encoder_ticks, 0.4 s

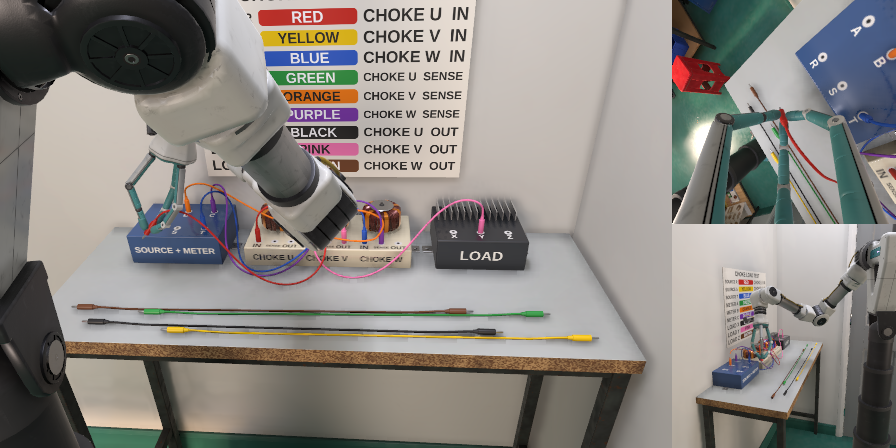R joints 33 23 -36 104 61 -101 129, 518 -43 131, -9 41 -91, 17 -89 -42, 6, tips 0 -12 199, 7 5 199, -7 4 198. Torso joints 542. Base. Camera -383 -293 616, 86 -10 -50, -14 -99 -3
2420,2306,1635,3232,2746,896,3521,6,0,-12,199,7,5,199,-7,4,198,542,0,0,2048

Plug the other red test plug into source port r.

2607,2295,1443,3138,2797,880,3435,0,0,-1,195,-7,-5,192,7,-4,193,542,0,0,2048
